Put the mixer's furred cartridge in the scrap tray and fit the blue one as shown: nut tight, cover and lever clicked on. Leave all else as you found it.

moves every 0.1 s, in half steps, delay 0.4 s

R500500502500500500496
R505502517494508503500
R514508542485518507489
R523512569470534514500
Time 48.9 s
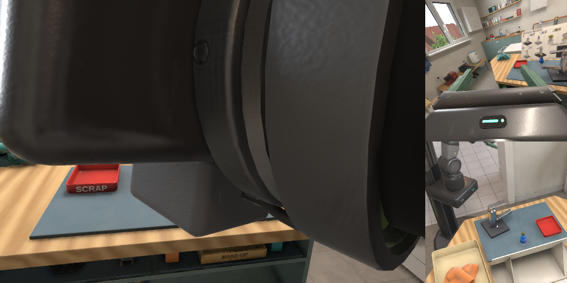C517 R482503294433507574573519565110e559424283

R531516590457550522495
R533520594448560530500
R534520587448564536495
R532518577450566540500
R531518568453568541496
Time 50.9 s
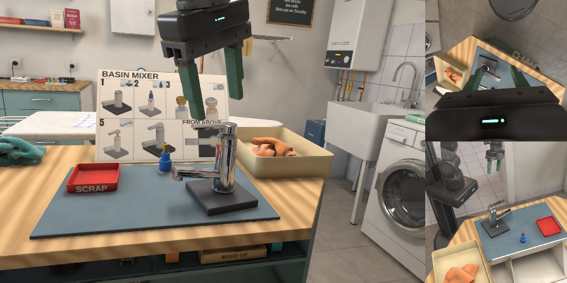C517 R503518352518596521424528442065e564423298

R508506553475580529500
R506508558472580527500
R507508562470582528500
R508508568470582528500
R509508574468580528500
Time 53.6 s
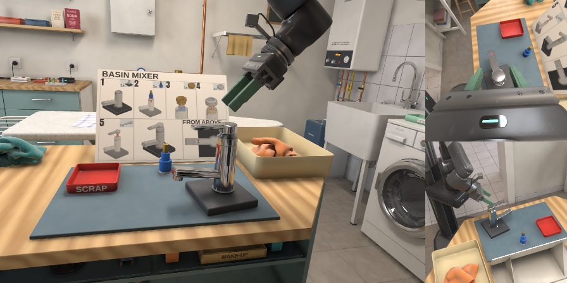C517 R509526403435575490484500599061e561429332

R502514498
hold
hold
R499498496502500498460
R499498496502500498460
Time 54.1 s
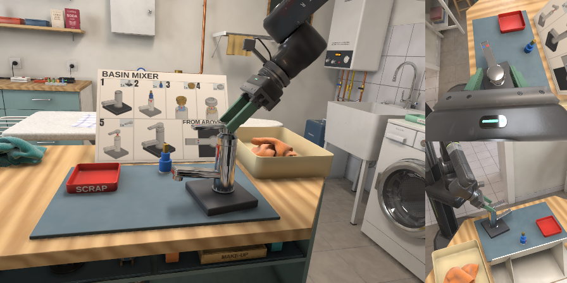C517 R509537404435575490485500599061e559432339

R500498498500500500460
hold
R502500498500500500460
R500500500500500500490
R500498500500500500490
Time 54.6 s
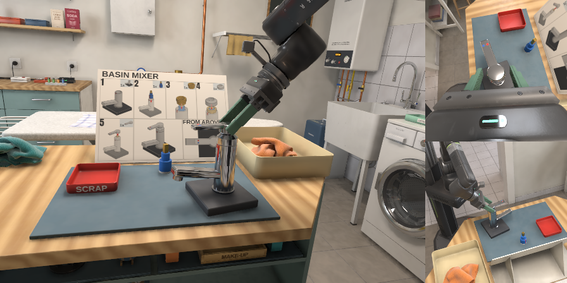C517 R509538404436576490485500599061e559432339

R500486500502500500490
R500474498
R500464498
R500462498
R502476498
hold
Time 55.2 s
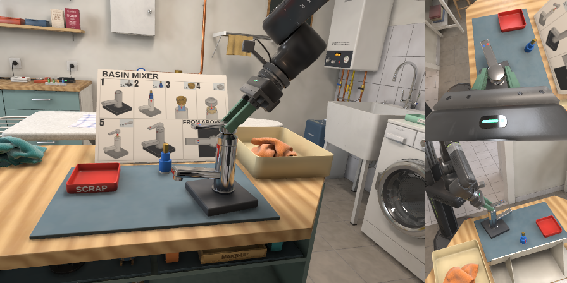C517 R509537404435576490485500599038e559432338

R500498498
hold
hold
hold
R495494519500504500500
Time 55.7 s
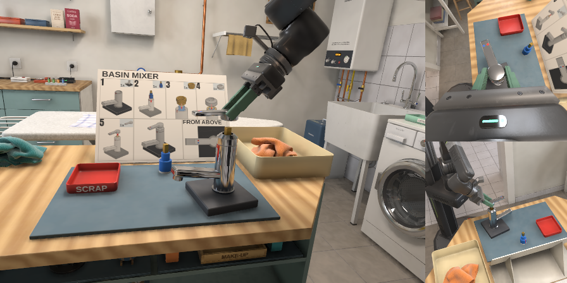C517 R509530404435576491485500599038e560430335

R490494545500510498500
R482514570499516496500
R479536585501522494500
R479558585501528492500
R481570577500532490500
R485582566498534490500
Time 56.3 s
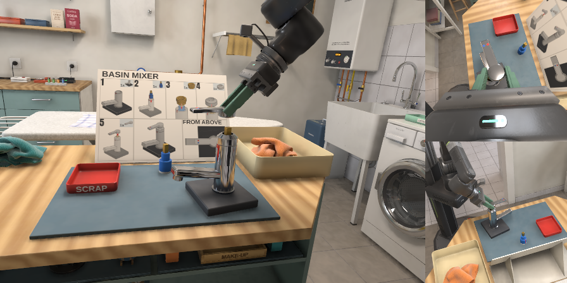C517 R507530411436577494490500600038e559431337

R489590553498534490500
R495598538498530490500
R496600525499526492500
R501596514499522494500
R501584506499516496500
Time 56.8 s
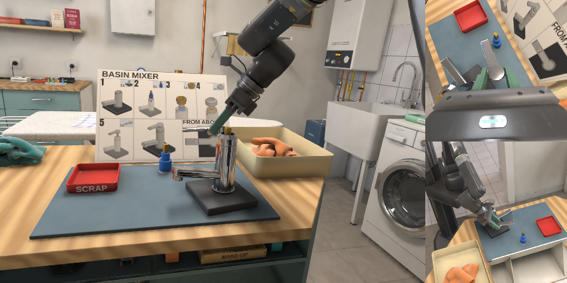C517 R502549432443582509518502598038e551442353

R502558498
R501532496502502500521
R502512498
hold
R500500498
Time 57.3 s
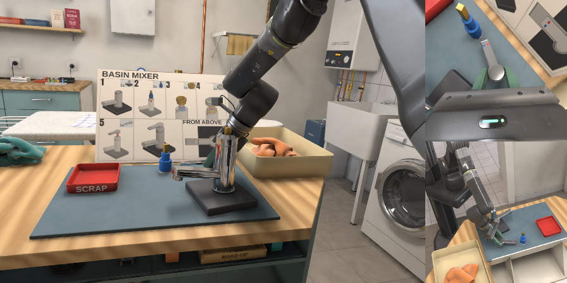C517 R501575438451585517537502593038e543454366

hold
hold
hold
hold
R500474498
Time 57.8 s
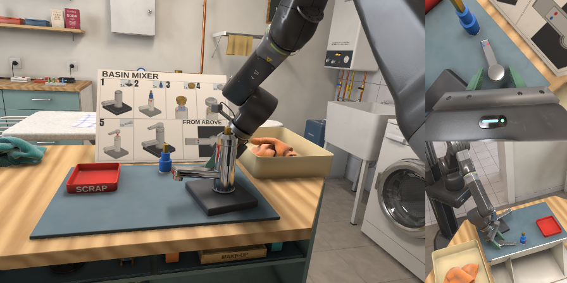C517 R501578438451585518538502593060e542456368

R500446498502500500503
R499418496507500505500
R501400494512500508505
R502392489512500510500
R501392484512500512500
R505396471510500510500
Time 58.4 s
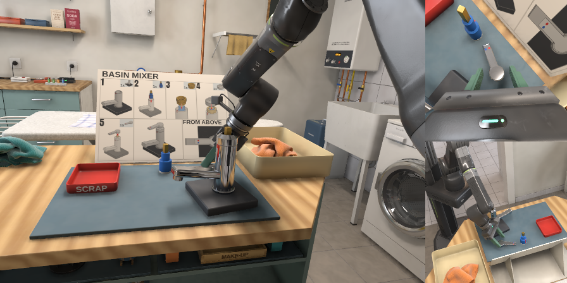C517 R501570438451585519538501593059e543453365

R508402456508498511503
R515420434506498509500
R519444415501498506500
R521472403494496503500
R523496400492496501500
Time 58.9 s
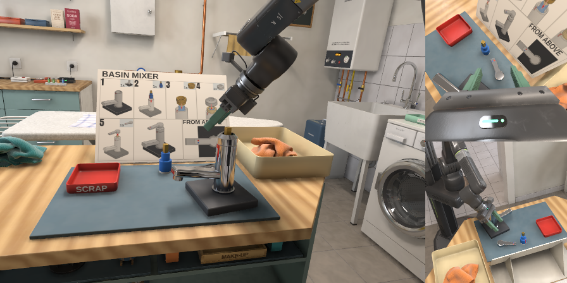C517 R502541433443577528538495592068e552438348

R518506418492498499500
R514506443494498499500
R507504470
R502502489
hold
